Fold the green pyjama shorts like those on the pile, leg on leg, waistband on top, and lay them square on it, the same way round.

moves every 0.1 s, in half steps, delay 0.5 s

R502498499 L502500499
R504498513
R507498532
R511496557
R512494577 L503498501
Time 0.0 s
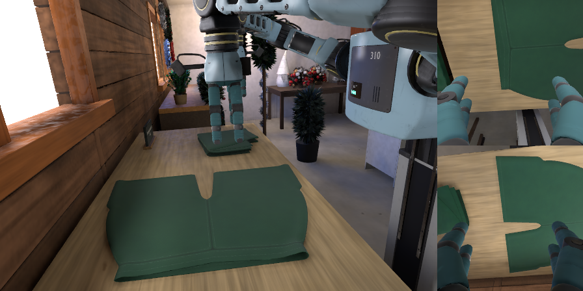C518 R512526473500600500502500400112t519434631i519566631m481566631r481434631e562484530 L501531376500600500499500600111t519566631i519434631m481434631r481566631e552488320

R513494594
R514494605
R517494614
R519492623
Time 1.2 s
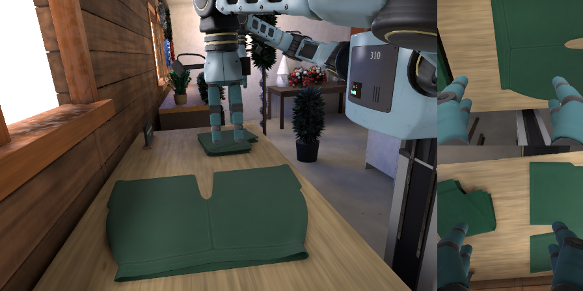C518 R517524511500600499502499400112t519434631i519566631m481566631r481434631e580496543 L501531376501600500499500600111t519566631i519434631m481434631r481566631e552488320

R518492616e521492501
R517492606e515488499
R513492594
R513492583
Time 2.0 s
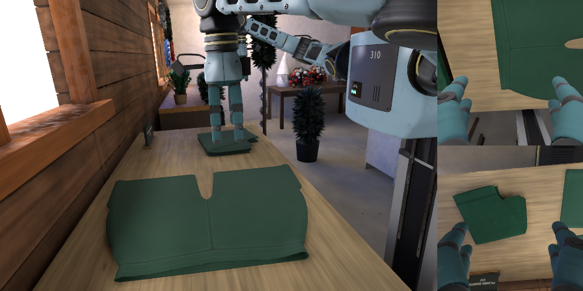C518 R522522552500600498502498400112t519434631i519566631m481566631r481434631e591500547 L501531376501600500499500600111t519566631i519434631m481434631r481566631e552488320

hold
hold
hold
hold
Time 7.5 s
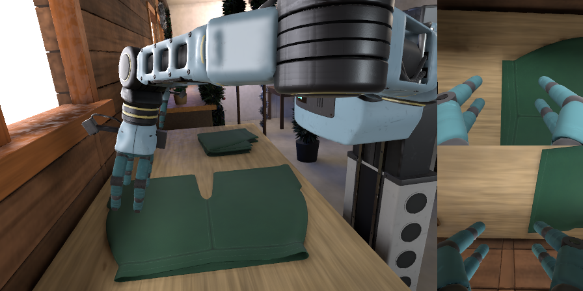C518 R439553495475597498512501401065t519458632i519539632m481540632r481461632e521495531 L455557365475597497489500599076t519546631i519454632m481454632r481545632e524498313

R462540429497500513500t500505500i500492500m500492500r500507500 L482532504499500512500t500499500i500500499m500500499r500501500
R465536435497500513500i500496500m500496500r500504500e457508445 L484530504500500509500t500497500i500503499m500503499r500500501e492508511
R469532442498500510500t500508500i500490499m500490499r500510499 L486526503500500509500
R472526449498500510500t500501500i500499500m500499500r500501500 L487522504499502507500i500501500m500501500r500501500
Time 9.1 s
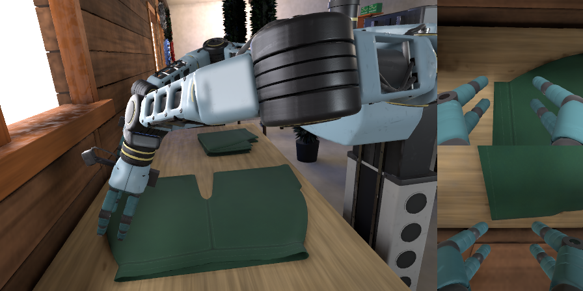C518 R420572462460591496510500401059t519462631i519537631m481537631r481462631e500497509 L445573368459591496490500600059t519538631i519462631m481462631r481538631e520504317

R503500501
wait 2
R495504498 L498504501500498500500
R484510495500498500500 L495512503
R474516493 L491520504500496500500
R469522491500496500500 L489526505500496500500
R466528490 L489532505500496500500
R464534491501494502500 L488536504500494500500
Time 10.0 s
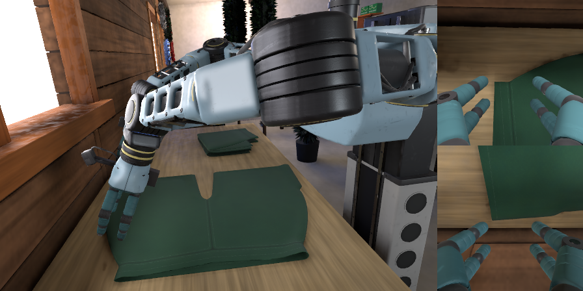C518 R420573463460591496510500401059t519462631i519537631m481537631r481462631e500497509 L445572368459591496490500600059t519538631i519462631m481462631r481538631e521504317

R466538490 L490540503
R469542491501494502500 L490544503500494500500
R471546492 L490546503498494501500
R475546495501494502500 L493548504498494501500
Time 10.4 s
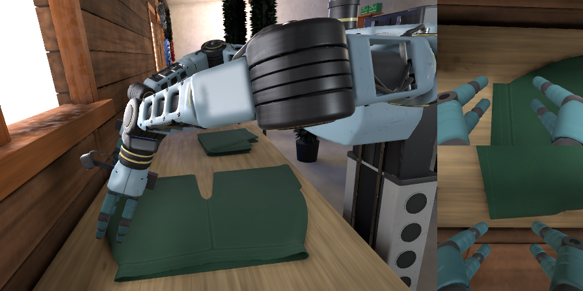C518 R416575462460592495511500401059t519462631i519537631m481537631r481462631e498499506 L444575368460591496489500599059t519538631i519462631m481462631r481538631e519505319

R480546496 L495544503
R486544498501494502500 L496542502501496502500
R490540498 L498536501501496502500
R496534497 L500532500
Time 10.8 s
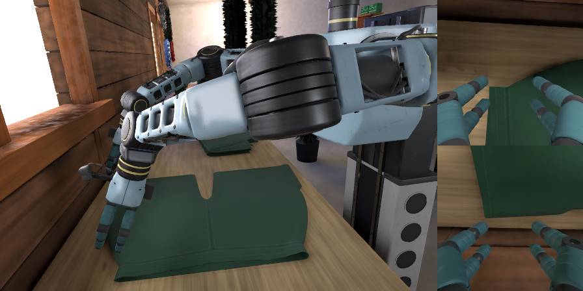C518 R410581460460592494514500401059t519462631i519537631m481537631r481462631e495504501 L441581369460592494486500599059t519538631i519462631m481462631r481538631e517508321

R499522498 L503522501500498500500
L502510499500498500500
L502502499
hold
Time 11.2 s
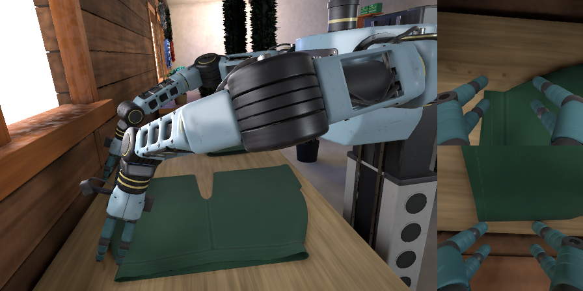C518 R406589460460592494517500401059t519462631i519537631m481537631r481462631e493510496 L440589369460592493483500599059t519538631i519462631m481462631r481538631e516512324

hold
R503500501 L502500499
R503502501 L502502499
L503504501
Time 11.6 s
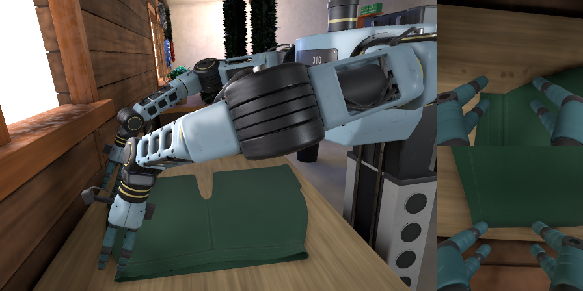C518 R405593459460591493518501402059t519462631i519537631m481537631r481462631e492514493 L440593369460591492481500598059t519538631i519462631m481462631r481538631e515514326

L503506501
R504500500 L503506501
R504500500 L502506499
R504502500 L502506499
L504506498
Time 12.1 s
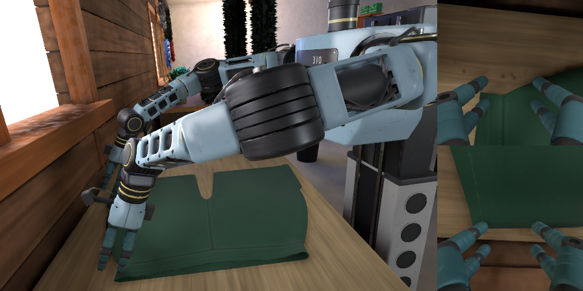C518 R405594459460591493518501402059t519462631i519537631m481537631r481462631e492514493 L440593369460591492481500598059t519538631i519462631m481462631r481538631e515515326

R502502499 L504506498
L502506499
L502506499
R503500501 L503506501
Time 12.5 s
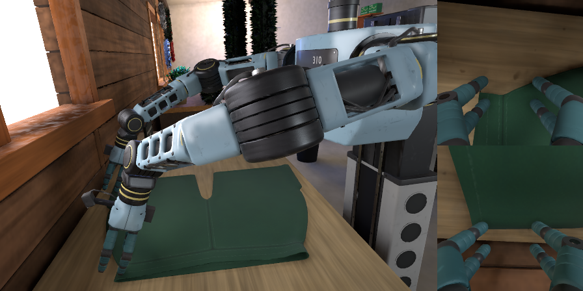C518 R405594459460591493518501402059t519462631i519537631m481537631r481462631e492514493 L440594369460591492481500598059t519538631i519462631m481462631r481538631e515515326

R503502501 L503506501
L503506501
L502506499
hold
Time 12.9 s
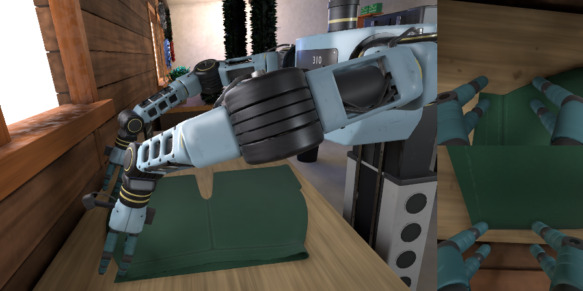C518 R405595459460591493518501402059t519462631i519537631m481537631r481462631e492515493 L440596369460591492481500598059t519538631i519462631m481462631r481538631e515516326

R504502498
hold
hold
Lm500500501
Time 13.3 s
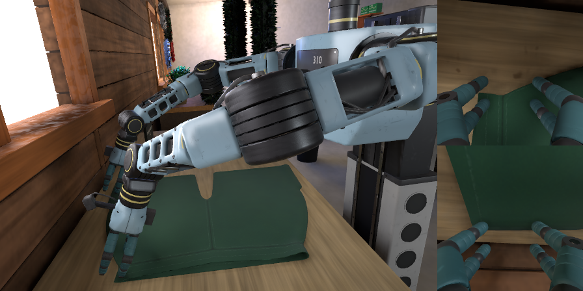C518 R405595459460591493518501402059t519462631i519537631m481537631r481462631e492515493 L440596369460591492481500598059t519538631i519462631m481462631r481538631e515516326

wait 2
Lr500500501
R502502499
hold
R502504499 Lm500499500
hold
Ri500501500 L502504499
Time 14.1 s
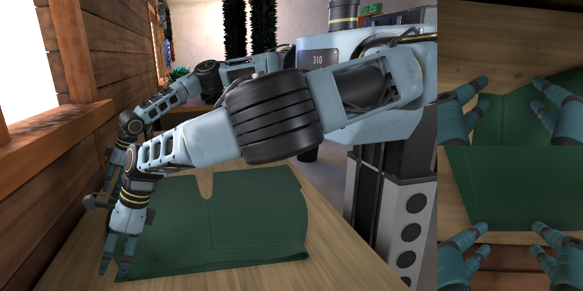C518 R405595459460591493518501402059t519462631i519537631m481537631r481462631e492515493 L440596369460592492481500598059t519538631i519462631m481462631r481538631e515516327

hold
R503504501 L502506499
Lr500501500
hold
R502504499i500501500
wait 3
Rt500503500i500495500m500495500r500505500 Lt500497500i500504500m500503500r500497500
